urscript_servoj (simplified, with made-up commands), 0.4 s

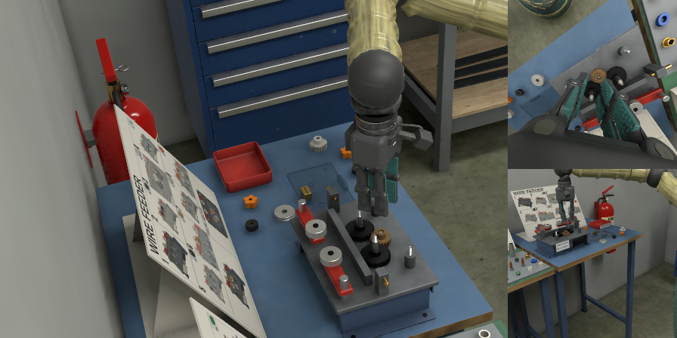R joints 118 39 79 92 -68 -97 -64, 769 -164 163, 0 0 -100, 90 44 -1, 26. Torso joints 445. Camera 1400 612 1009, -37 -70 -61, -84 53 -11
servoj([2.0617, 0.6748, 1.3780, 1.5997, -1.1861, -1.6859, -1.1135])
rq_move(197)
set_torso([0.445])

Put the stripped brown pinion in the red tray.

servoj([2.0363, 0.6626, 1.3611, 1.6126, -1.2028, -1.6365, -1.1457])
